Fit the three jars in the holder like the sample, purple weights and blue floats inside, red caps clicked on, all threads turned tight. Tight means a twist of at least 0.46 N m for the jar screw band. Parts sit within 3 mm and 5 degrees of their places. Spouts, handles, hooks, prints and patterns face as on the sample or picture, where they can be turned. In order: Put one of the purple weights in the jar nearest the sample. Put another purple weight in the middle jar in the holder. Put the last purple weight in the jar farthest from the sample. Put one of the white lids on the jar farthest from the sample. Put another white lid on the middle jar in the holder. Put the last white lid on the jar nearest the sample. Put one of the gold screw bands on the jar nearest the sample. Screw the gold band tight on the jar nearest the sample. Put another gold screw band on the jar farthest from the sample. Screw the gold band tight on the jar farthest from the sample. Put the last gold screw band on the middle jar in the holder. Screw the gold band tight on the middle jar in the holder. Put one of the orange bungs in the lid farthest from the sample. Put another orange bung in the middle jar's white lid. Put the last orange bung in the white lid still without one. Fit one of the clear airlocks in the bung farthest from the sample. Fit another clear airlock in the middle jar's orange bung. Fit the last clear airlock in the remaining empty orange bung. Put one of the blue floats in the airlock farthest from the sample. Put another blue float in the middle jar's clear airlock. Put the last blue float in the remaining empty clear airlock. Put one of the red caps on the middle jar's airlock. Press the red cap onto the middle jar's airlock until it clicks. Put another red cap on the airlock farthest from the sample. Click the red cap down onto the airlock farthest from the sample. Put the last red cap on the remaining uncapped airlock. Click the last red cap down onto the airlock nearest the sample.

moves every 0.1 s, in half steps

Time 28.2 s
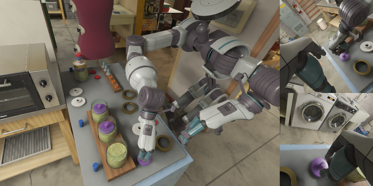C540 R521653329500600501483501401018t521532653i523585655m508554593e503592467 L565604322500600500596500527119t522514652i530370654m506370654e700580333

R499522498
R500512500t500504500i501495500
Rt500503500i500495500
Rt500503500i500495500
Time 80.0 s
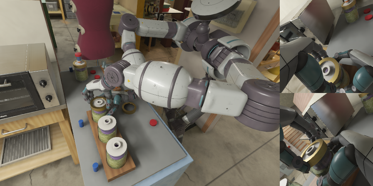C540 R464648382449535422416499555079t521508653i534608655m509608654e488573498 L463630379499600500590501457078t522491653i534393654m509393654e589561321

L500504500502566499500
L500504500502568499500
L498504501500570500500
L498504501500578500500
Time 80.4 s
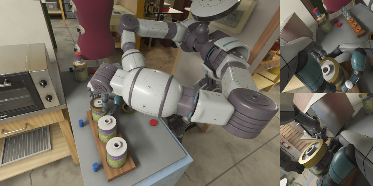C540 R464648382449535422416499555079t522508653i534608655m509608654e488573499 L463631379498600500558501418078t522491653i534393654m509393654e584571321

L498502501501582497500t501472497i499514499m500514498e430528531
L498502501501554497500t500489500i500505500m500505500
Lt500501500i500499500m500500501
L501502502500500500500m500499500
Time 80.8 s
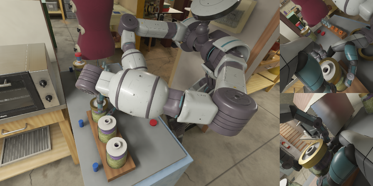C540 R464648382449535422416499554079t521508653i534608655m509608654e488573498 L463631379499600501530501405081t522493653i534392654m508392655e575575325

Li500499500m500499500
Lt500499500i500499500
Lt500501500i500497500m500497500
Lt500506500i500494500m500493500
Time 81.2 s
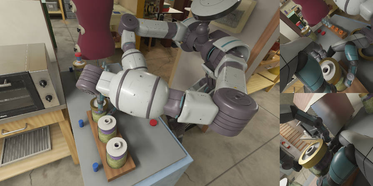C540 R464648382449535422416499554079t521508653i534608655m509608654e488573499 L463631379499600501531501405085t522495653i534389654m508390655e575575325

L500500500500496500500t500510500i500492500m500491500
L500500500500468500500t500508500m500494500e529484487
L500500500500436500500t500502500i500498500m500498500
L502498499500424500500
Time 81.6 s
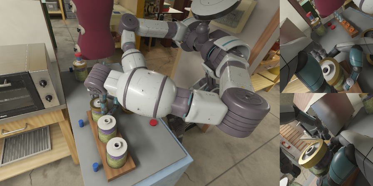C540 R464648382449535421416499554079t521508653i534608655m509607654e488573498 L463631379500600500559500419099t522503653i534383654m509383655e580572323

Re500498500 L503500501500428500500e549470482
L501500502501434502500
L500500500501436502500t500499500
L500500500499436503500e521462499
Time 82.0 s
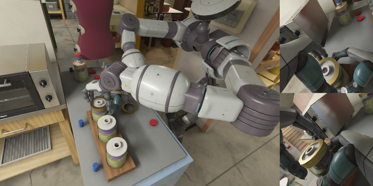C540 R464648382449535421416499554079t521508653i534608655m509607654e488573498 L463631379500600501590500457098t522501653i534383654m509383655e588566320

L500500500499436503500
L501500502498436501500
L500498500500434500500
L500500500498430501500
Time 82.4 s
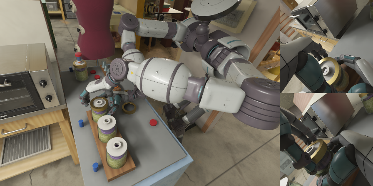C540 R464648382449535422416499554079t521508653i534608655m509607654e488573498 L463631379500600501600500504098t522501653i534383654m509383655e589560321

L500500500498426501500
L498500501498418501500
L498500501497408499500e429478539
L499500503497402499500
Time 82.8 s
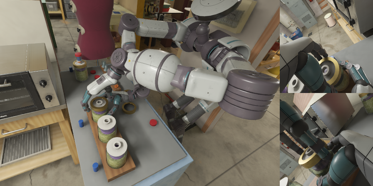C540 R464648382449535422416499554079t522508653i534608655m509607654e488573498 L463631379500600502578499563098t522501653i534383654m509383655e579557326

L499498503497396499500e407476561
L500498500497392497500e404478568
L500498500497392497500
L499500503497392497500e409492575
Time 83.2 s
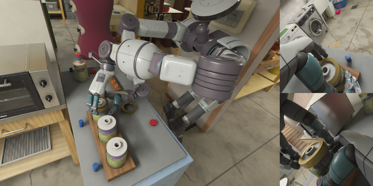C540 R464648382449535422416499554079t522508653i534608655m509607654e488573498 L463631379499600502509498600098t522501653i534383654m509383655e560554338

L499502503497392497500e417466585
L499496503497410497500t500496500i500504500m501503500e438458575
L501496502497446497500t500494500i500506500m501505500
L502498499499478496500i500506500
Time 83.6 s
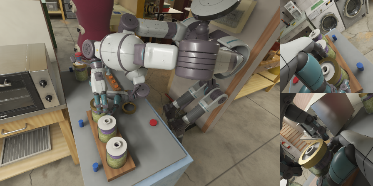C540 R464648382449535421416499554079t521508653i534608655m509607654e488573498 L463631379499600501456499590089t522497653i534388654m509386655e548549351

R500500500 L501500497499494498500t499494500i500506500m500505500
L500500500t500495500i500506500m500505500
Lt500499500i500506500m500505500
Li500501500m500505500
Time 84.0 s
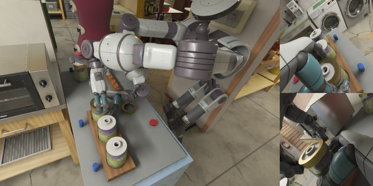C540 R464648382449535422416499554079t522508653i534608655m509607654e488573498 L463631379500600500455500589082t522495653i534393654m509392655e547549352

Lm500505500
L500500500500518500500t500487500i499506500e507488497
L500500500500556500500t501474499i499512500m499509498
L500500500500586500500t502463496i499518499m499515497e554480456
